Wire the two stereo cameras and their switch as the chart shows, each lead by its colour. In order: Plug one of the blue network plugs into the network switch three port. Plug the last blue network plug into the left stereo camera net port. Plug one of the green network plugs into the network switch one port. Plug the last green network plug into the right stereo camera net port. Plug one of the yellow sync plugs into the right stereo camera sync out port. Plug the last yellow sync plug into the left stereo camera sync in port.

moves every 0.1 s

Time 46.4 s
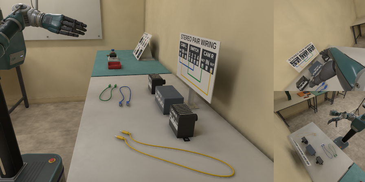C522 R437516471575538554561490422096t515488623i521606624m504606625r487607622l472604602e373540395

R499499501t504500500i500499500m500499500r500499500l500499500
Rt509513501m500485500r500490501l500489505
Rt506523503i500496501m500482501r499482503l498485507
Rt503540502i500493501m499486502r497481502l496484506
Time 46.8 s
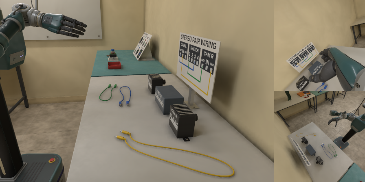C522 R437516471575539554561491422083t522500625i521604625m504594626r487597623l471595607e373540395

Rt501540497i500493501m499482498r497482501l497483504
Rt502537494i500494501m500482497r499482499l498483503
Rt502527492i500493500m501483496r501482498l501484501
Rt501516495m501484494r502483496l503485500
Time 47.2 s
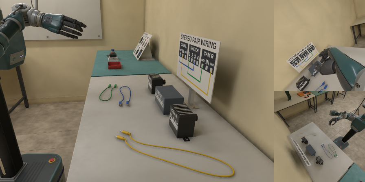C522 R437516471575539554561491422017t524549620i521592626m504570623r485570623l469571611e373540395

Ri500495500m501484494r502483495l505485499
Ri500495500m501485493r502484494l505486497
Rm501486492r502485493l506486496
Rm500487491r502486492l506487495
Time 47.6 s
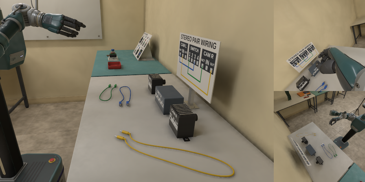C522 R437516471575539554561490422000t524553618i521587626m505551613r488549615l475552608e373540395

Rm500488490r502486491l505487494
Rm500489489r502487490l505488493
Rm500490488r502488489l505488492
R498500502m500491488r502489488l504489491
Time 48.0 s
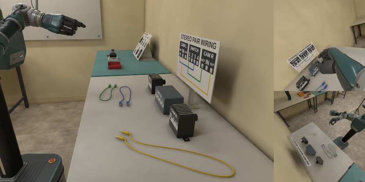C522 R437516471575539554561490422000t524554618i521587626m505536599r491532602l480536599e373540395

R497499503m500492487r501490488l504492492
Rm500493487r501492487l504496494
Rm500496489r501495490l503498495
Rm500499491r500498492l503499495
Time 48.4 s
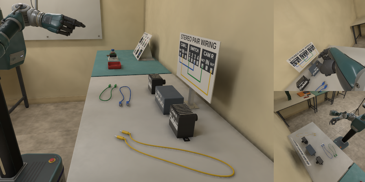C522 R436516471575539554561490422000t524554618i521587626m505529583r492524588l482528590e373540395

Rm500501493r500499493l503499496
Rm500501494r500500494l503500495
R499495502m500502495r500500494l503500495e498495499
R499487502m500502495r500501494l502500496e498487499
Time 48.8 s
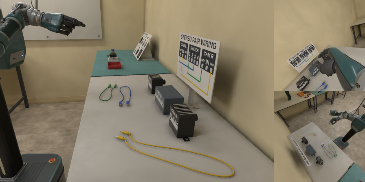C522 R437515471575538554561490421000t524553618i521587626m505531575r492524580l482527583e373539395

R499478502m500503495r499501495l502500495e498481499
R499473501m500503496r499501495l502500495e499477500
R499473501m500503496r499502495l503500495e499477499
R498478502m500503496r500502496l502500495e498480499
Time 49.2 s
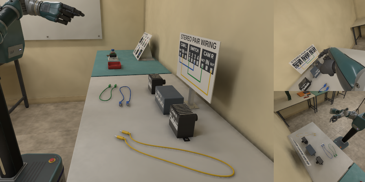C522 R437504471575539554561490422000t524553618i521587626m505534570r492526573l482527578e374530395

R498479502m500503496r500502496l502501495e497480498
R499477501m500503496r499503496l502501495e497479498
R499478501m500504497r499503496l502501495e497479498
R499483502r499503496l502501495e496483498
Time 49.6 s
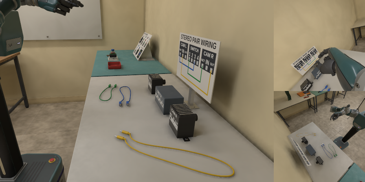C522 R437496471575539554561490422000t524553618i521587626m505538565r492529568l482527572e374521395

R499490502m500502499r499503496l501501495e494486496
Rr499503496l501502495e495494497
Rr499503497l501502496
Rr499504497l501502496
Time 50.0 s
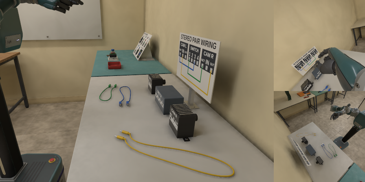C522 R437494471575539554561491422000t524553618i521587626m505540564r491533562l481530566e373518395

Rr499504497l501502496
Rr499504497l501502496
Rl500502496 B501498502
Rr500501499l500502496 B502494508
Rl500502496 B504488517
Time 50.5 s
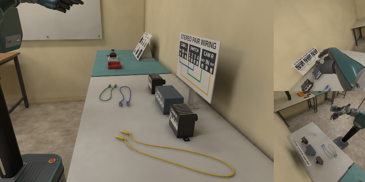C522 R437494472575538554562490422000t524553618i521587626m505540564r490538559l480532561e374517395

Rl500503496 B507481527
Rl500503497 B510475535
Rl500503497 B512470542
Rl500503498 B513465549
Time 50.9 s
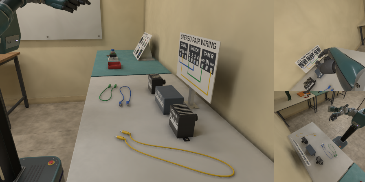C522 R443494473570538560568491427000t524553618i521587626m505540564r490538558l479535556e388518391

R498499502 B515461556
Rl500501499 B517457561
B519454565
B520451569
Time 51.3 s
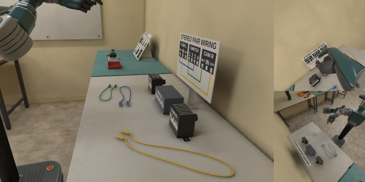C522 R453494479559538571579490439000t524553618i521587626m505540564r490538558l479538555e415518389

B521450572
B522449573
B522449573
B521450572
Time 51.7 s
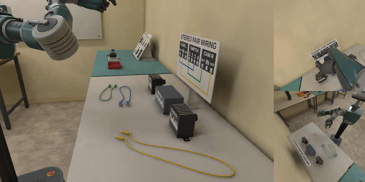C522 R467494490541539583591491460000t524553618i521587626m505540564r490538558l479538554e447518393

B520451570
B519453567
B518455564
B517459559
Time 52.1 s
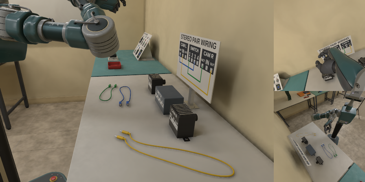C522 R476494502523539589597491479000t524553618i521587626m505540564r490538558l479538554e476517403

B515463553
B513468546
B510473538
B508478530
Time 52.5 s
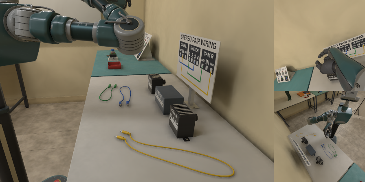C522 R481494511512539592599491491000t524553618i521587626m505540564r490538558l479538554e495517414

B506484522
B504490514
hold
hold
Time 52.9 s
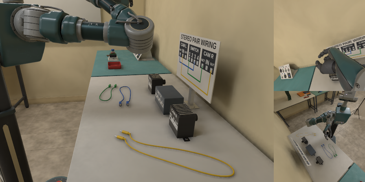C522 R483494515506539592600491497000t524553618i521587626m505540564r490538558l479538554e501517418

hold
hold
hold
hold
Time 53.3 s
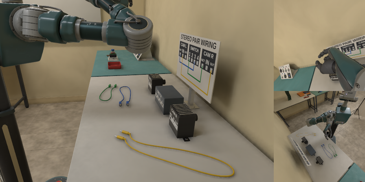C522 R483494515506538592599490497000t524553618i521587626m505540564r490538558l479538554e501517417

hold
hold
hold
R498499501
R498499504500499499500
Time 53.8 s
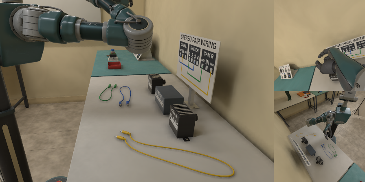C522 R483494515506538592599490497000t524553618i521587626m505540564r490538558l479538554e501517417

R498499507500497498500
R499499511500496496500e500501496
R499498514500495495500e500499497
R499498518499493494500e500498498
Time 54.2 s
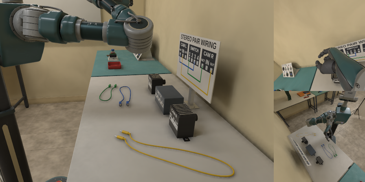C522 R483493520503539592599485504000t524553618i521587626m505540564r490538558l479538554e501517418

R498499521499492492500e500498499
R499499523500491490500e499499500
R499500525500490489500e499500501
R499502527499489488500e500499500
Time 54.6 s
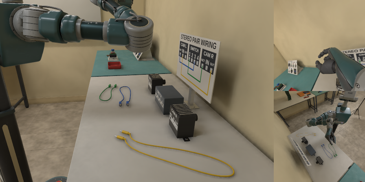C522 R483494530496540592594471517000t524553618i521587626m505540564r490538558l479538554e501517419

R499504529499488486500e500497500
R498506530499488484500e500497503
R498509530499487481500e500499503
R498513529498486479500e500498502
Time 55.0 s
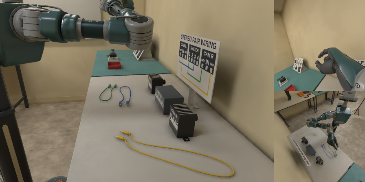C522 R483497543489544589579450534000t524553618i521587626m505540564r490538558l479538554e501516421

R498517528498485478500e500500502
R497521526498484476500e500499503
R496527524497484474500e500499504
R496533520497483473500e500498504
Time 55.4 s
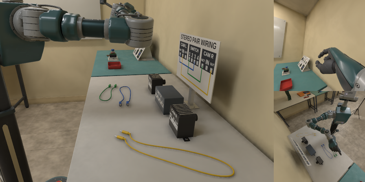C522 R482508553486552584548429552000t524553618i521587626m505540564r490538558l479538554e501515423

R495539517496481473500e500498505
R494543512495480472500e500498505
R493546507495479473500e500497506
R492550501495477474500e500495506
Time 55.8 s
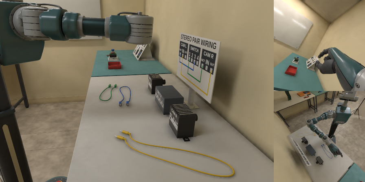C522 R480527558484563576500423564000t524553618i521587626m505540564r490538558l479538554e501514425

R490550495495475476500e500496508
R488548490494473478500e500496510
R487547485493473481500e500495511
R487545480492472485500e500493512
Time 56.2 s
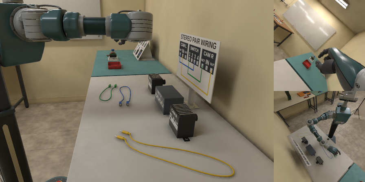C522 R475548552478575563454435560000t524553618i521587626m505540564r490538558l479538554e501512428

R486541475491472488500e500495514
R488537472489472490500
R490532469488473491500
R493527466487474493500
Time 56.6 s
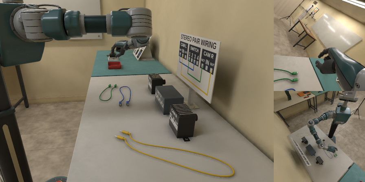C522 R471562541469585544427450546000t524553618i521587626m505540564r490538558l479538554e501510434

R496524464486475494500
R500520464485476495500
R503515465484478496500
R506511465484481496500
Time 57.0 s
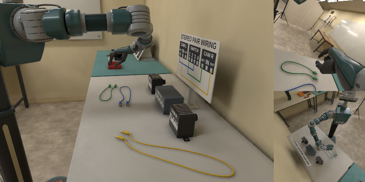C522 R472573522466593510410464524000t524553618i521587626m505540564r490538558l479538554e500508440

R509507466485483496500
R510504468486484497500
R510501472486486497500
R511499475487488497500
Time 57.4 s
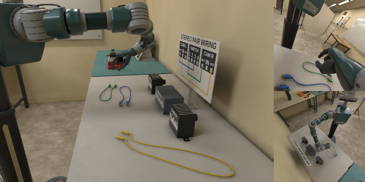C522 R477575509470595487405471511000t524553618i521587626m505540564r490538558l479538554e499505444

R510496479488489498500e496493513
R509496482490491498500
R507496486492493498500
R505496488493495499500
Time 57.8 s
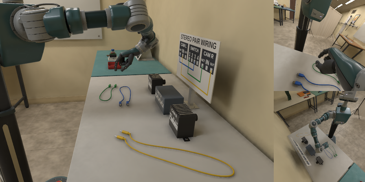C522 R482573500476592469403475502000t524553618i521587626m505540564r490538558l479538554e498503447

R503497491495497499500
R501498495497498499500
hold
hold
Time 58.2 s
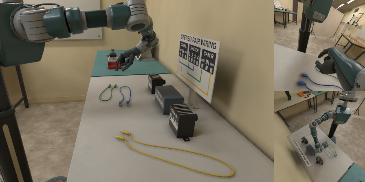C522 R483572498477591465403476500000t524553618i521587626m505540564r490538558l479538554e498503448

R502510502
R506522503
R510534505
R512541505500499500500
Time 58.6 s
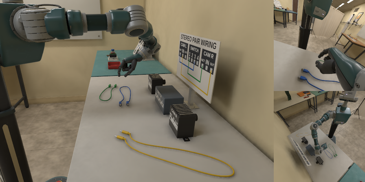C522 R487583500477591465403475500000t524553618i521587626m505540564r490538558l479538554e497508452

R511542504
R508537502
R505529499
R502522497
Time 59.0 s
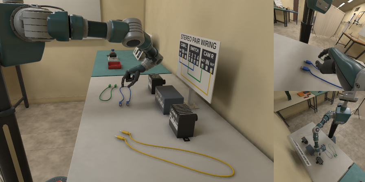C522 R490597500477590464403475500000t524553618i521587626m505540564r490538558l479538554e494520459

R500512498
R499505499
hold
hold
hold
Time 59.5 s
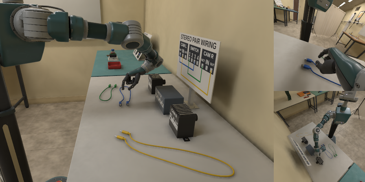C522 R491600500477591465403475500000t524553618i521587626m505540564r490538558l479538554e494522459

R499506498
R500514496
R500519496501500500500
R500519496
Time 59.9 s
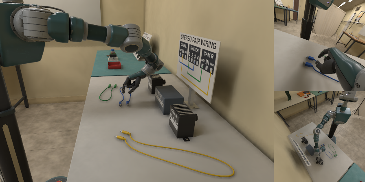C522 R491606499477591465403475499000t524553618i521587626m505540564r490538558l479538554e493525460

R500517496
R500513497500499499500
R499507498
R499503499
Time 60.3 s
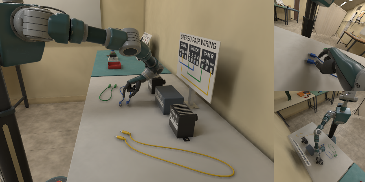C522 R492611498478591465403476499000t524553618i521587626m505540564r490538558l479538554e491529461

hold
hold
hold
R499503494501500500500
R499506488
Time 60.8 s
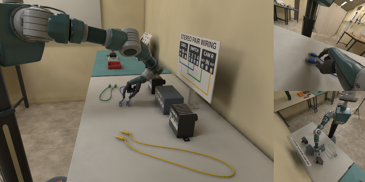C522 R492612496478591466403476498000t524553618i521587626m505540564r490538558l479538554e492530461

R500508486
R500508488
R499509492500501500500
R499508496
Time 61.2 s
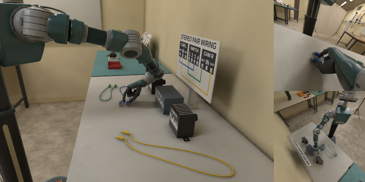C522 R492616492477591466403476499000t524553618i521587626m505540564r490538558l479538554e493531457

R499505498
hold
R498500499
R498500499
hold
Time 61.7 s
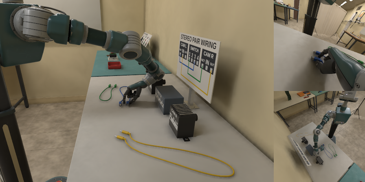C522 R492617492477591466403475499000t524553618i521587626m505540564r490538558l479538554e492532458

hold
hold
Ri500486500
Ri501487501
Ri501488501
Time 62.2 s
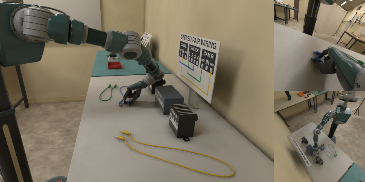C522 R492618492477591466403475499000t524554618i521579626m505540564r490538558l479538554e492532458

Ri500488500
Rt501501500i500486499
Rt501503499
Rt500505498
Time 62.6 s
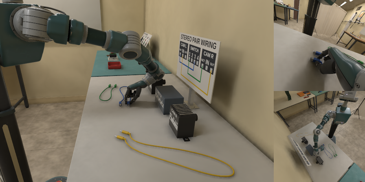C522 R492617492477591466403475499000t525551620i523573627m505540564r490538558l479538554e492532458

Rt499507496
Rt500509495
R499501499t500511494
Rt500512494
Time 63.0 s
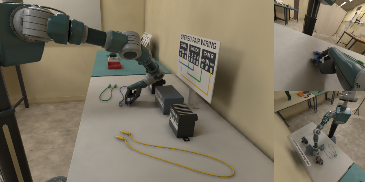C522 R492617492477591466403475499000t525552619i523574628m505540564r490538558l479538554e492532458

Rt500512494
R498499499
R498493499
R498484499e505487497
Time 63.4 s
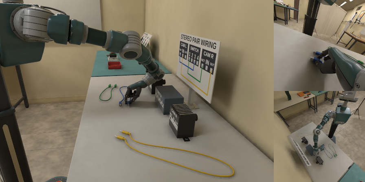C522 R492616492477591466403475499000t525554619i523575628m505540564r490538558l479538554e493532457

R499477499e506481494
R498475500
R499477500
R499482500
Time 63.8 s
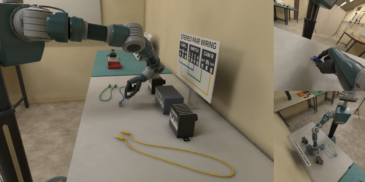C522 R492608492477591466403476499000t525554618i523575628m505540564r490538558l479538554e496524454

R499489500
hold
hold
R498500499
hold
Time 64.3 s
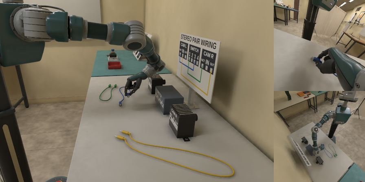C522 R493605492477591466403476499000t525554618i523575628m505540564r490538558l479538554e496522453

R498500499
R498500500e497500505
Re496499507
Re495498508
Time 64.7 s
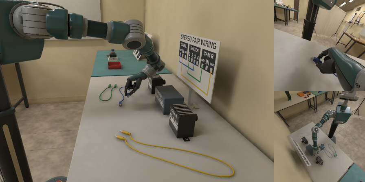C522 R492605492477591466403475499000t525554618i523575628m505540564r490538558l479538554e496521454

Re494499508
R499500500e493498509
Re492499509
Re491499509
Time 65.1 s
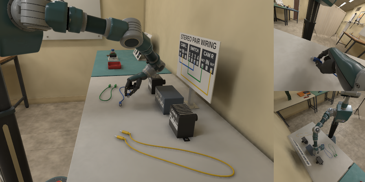C522 R493605492477591466403475499000t525554618i523575628m505540564r490538558l479538554e493520457

Re491498510
R498499499e491499509
Re492501507
R499498499e494501505
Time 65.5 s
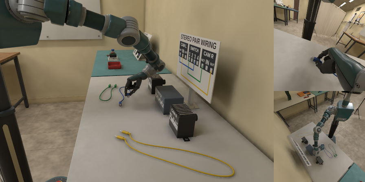C522 R492605492477591466403475499000t525554618i523575628m505540564r490538558l479538554e490519460

Re496502504
hold
hold
R498499500501499499500
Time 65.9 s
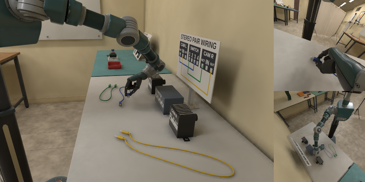C522 R493605492477591466403475499000t525554618i523575628m505540564r490538558l479538554e490518461

R499498498501497497500
R499497496501495495500
R499497494501492492500
R499498493501489490500e507487491
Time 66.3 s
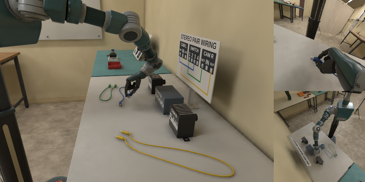C522 R493604490488593466402484490000t525554618i523575628m505540564r490538558l479538554e492514459

R499498494502487488500e508490487
R499498495504486487500e508488486
R499497494504486488500e507485489
R499497494505487488500e507485491
